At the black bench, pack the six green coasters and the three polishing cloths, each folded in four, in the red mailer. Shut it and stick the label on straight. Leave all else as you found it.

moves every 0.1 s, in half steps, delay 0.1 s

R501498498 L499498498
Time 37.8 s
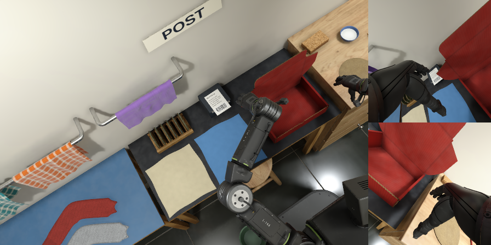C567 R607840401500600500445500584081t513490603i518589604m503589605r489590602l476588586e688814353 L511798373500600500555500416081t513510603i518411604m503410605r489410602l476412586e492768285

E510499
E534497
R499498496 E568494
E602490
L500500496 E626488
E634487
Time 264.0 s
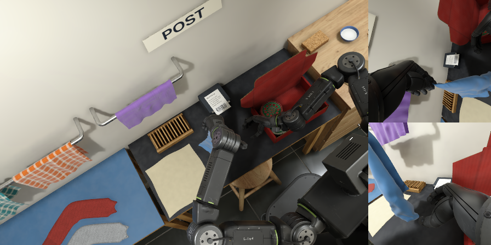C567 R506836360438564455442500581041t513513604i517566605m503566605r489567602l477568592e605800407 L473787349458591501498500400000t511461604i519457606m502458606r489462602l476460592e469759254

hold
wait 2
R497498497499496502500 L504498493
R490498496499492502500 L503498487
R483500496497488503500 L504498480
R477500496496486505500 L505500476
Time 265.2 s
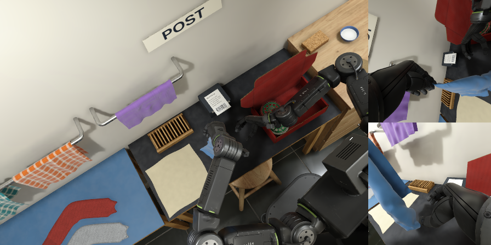C567 R499836358443559443431502572041t513513604i517566605m504566605r489567602l477568592e603800407 L474787342457590501498500400000t511461604i519457606m502458606r489462602l476460592e469760248

R470500495492482506500 L506498471
R468500491492484506500 L507498474
R467498490493484505500t500501500r500499500l500499500 L505498476e506496478
R464498487495484506500i500499500m500499500 L506498478
R461498484495482506500 L506498478
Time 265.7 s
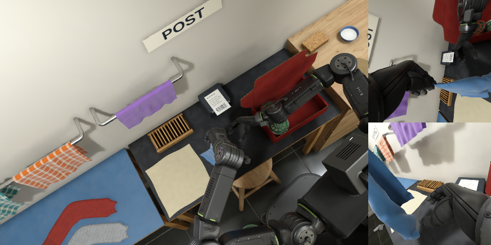C567 R492836357449554433422502562040t513513604i517566605m504566605r489566602l477567592e599799406 L475787336457591501498500400000t511461604i519457606m502458606r489462602l476460592e470762243

R459502480495482506500 L506498481
R456502480493484505500r500499500 L504500483
R455502479493484505500 L504500483
R453502478493484505500 L504498483
R453500475495484506500t500501500i500499500m500499500 L506498484
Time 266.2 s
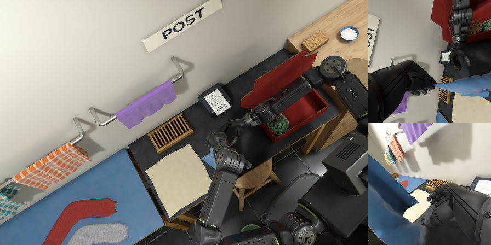C567 R482836352456549424414502551039t513514604i517565605m504565605r489565602l477567592e589797403 L475787332458591501498500400000t511461604i519457606m502458606r489462602l476460592e470763239

R453502475495484506500 L506498484
R456500478495486506500 L505498485
R462500483496488505500l500499500 L505498488
R471500485496490505500 L505498491
R479500490497492503500 L505498491
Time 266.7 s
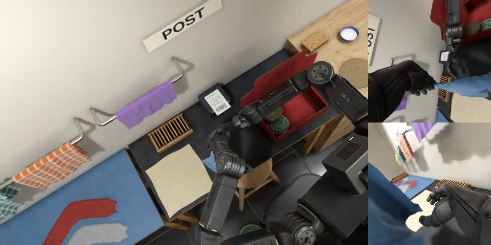C567 R472837348463544418409500541037t513514604i517564605m504564605r489565602l477567592e577794398 L476787329458591501498500400000t511461604i519457606m502458606r489462602l476460592e471764236

R490498494
R497498497
hold
hold
hold
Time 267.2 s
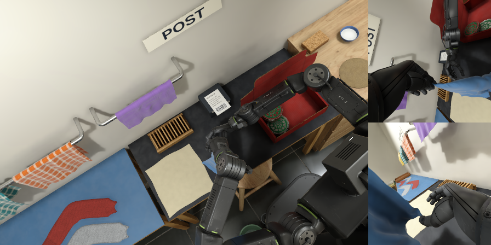C567 R470837346465543416408500538037t513514604i517564605m504564605r489565602l477566592e573793395 L476787328458591501498500400000t511461604i519457606m502458606r489462602l476460592e471764235

hold
hold
hold
hold
hold
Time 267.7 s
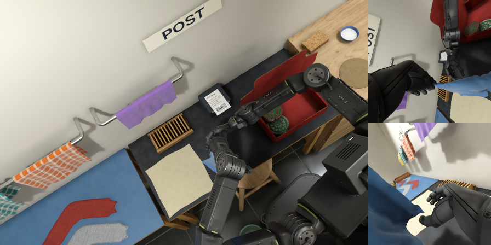C567 R470837346465543417408500538037t513514604i517564605m504564605r489565602l477566592e573793396 L476787328458591501498500400000t511461604i519457606m502458606r489462602l476460592e471764235

hold
hold
hold
hold
hold
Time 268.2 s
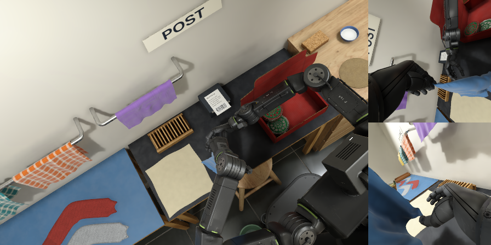C567 R470837346465543417408500538037t513514604i517564605m504564605r489565602l477566592e573793396 L476787328458591501498500400000t511461604i519457606m502458606r489462602l476460592e471764235

hold
hold
hold
hold
hold
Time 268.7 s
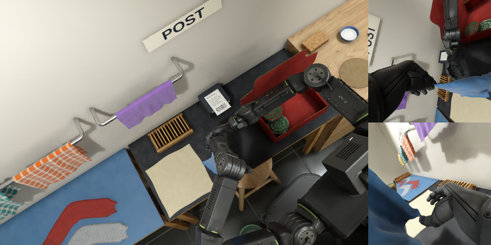C567 R470837346465543417408500538037t513514604i517564605m504564605r489565602l477566592e573793396 L476787328458591501498500400000t511461604i519457606m502458606r489462602l476460592e471764235

hold
hold
hold
hold
hold
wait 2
